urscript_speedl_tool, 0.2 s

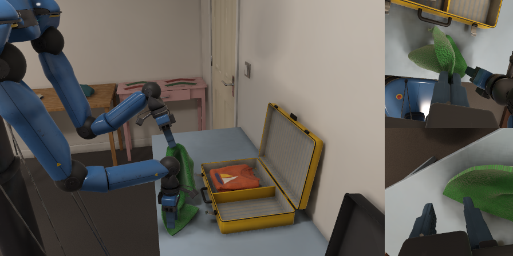R -102 769 908, -1 100 -7, 14 7 99, 40. L -101 542 1094, 31 92 -22, 16 -28 -95, 5. Base. Camera 831, -1 40 92, 100 4 0

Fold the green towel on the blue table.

speedl(in_tool([-0.001, 0.000, 0.022, -0.18, 0.01, -0.18]), a=5) # right
rq_move(146) # right
speedl(in_tool([0.000, 0.000, 0.000, 0.00, 0.00, 0.00]), a=5) # left
rq_move(251) # left
set_base([0.000, 0.000, 0.00])
